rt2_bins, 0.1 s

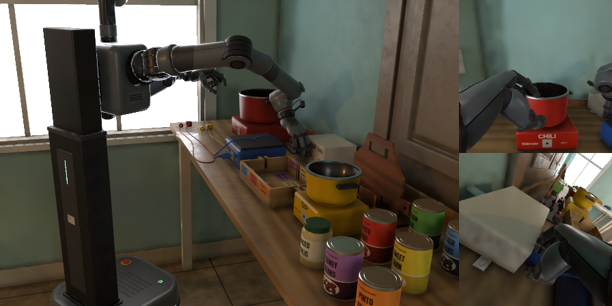R 469 -583 42, 12 -11 -99, -54 -84 2, 33, tips 16 22 123, 26 72 125, 6 72 124, -13 41 66. L 508 -132 228, 15 -75 -65, -86 23 -46, 24, tips 16 -18 124, 26 -74 125, 6 -43 75, -13 -40 66. Base. Camera -988 -1452 574, 73 61 -31, 65 -76 1

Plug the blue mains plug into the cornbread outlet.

0 127 129 129 128 128 127 167 128 128 128 128 128 128 128 128 128 128 128 128 128 128 128 128 128 128 191 128 128 128 128 128 128 128 128 128 128 128 128 128 128 128
